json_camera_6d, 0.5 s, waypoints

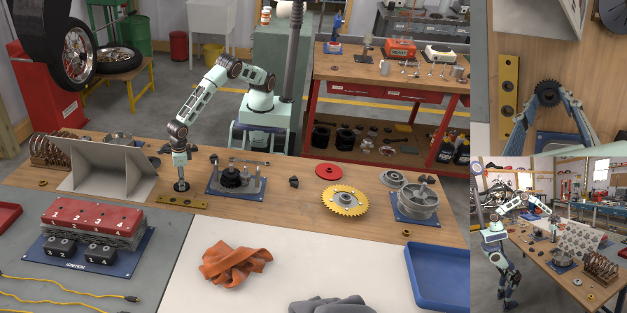R -244 116 1688, -3 81 58, -19 -58 79, 51. Base. Camera 1111, 3 -82 -58
{"arm": {"position": [-0.244, 0.116, 1.688], "rotation": [-0.981, 0.092, -0.171, -0.193, -0.578, 0.793], "gripper": 0.051}, "base": [0.000, 0.000, 0.000]}

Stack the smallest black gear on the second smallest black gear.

{"arm": {"position": [-0.243, 0.116, 1.688], "rotation": [-0.979, 0.099, -0.178, -0.202, -0.576, 0.792], "gripper": 0.009}, "base": [0.000, 0.000, 0.000]}
